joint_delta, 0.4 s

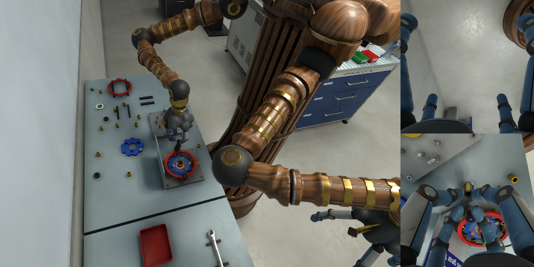R joints 31 66 -103 125 63 -94 0, 451 -1 933, 0 0 -100, -9 100 0, 27, tips 0 -23 179, 23 0 179, 0 23 178, -23 0 179. L joints 16 75 82 127 -82 -106 -20, 212 688 1110, 0 0 -100, 50 -87 0, 195, tips 0 110 179, 110 0 179, 0 -110 179, -110 0 179. Torso joints 423. Base. Camera 744 600 1763, -37 -53 -77, -87 48 9

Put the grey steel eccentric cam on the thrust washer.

R506479464476462526486501t500500500i500500500m500500500r500500500 B500500500
